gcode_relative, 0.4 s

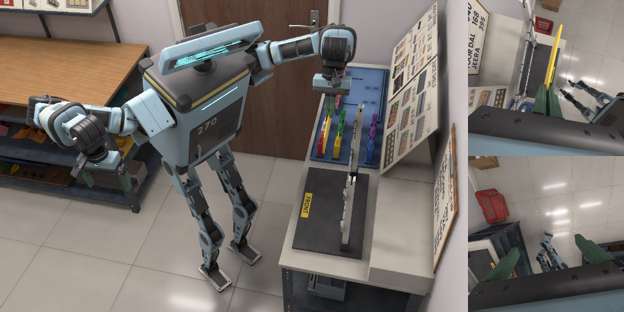R 220 -508 435, 0 -1 -100, -82 -57 1, 110. L 509 146 445, 16 -25 -96, -85 -52 -1, 3. Base. Camera 1230 -805 1448, -57 43 -70, 68 73 -10

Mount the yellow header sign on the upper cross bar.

T2 G91 G1 X44.2 Y-66.1 Z15.1 A0.1 B0.4 C0.2 S0.3
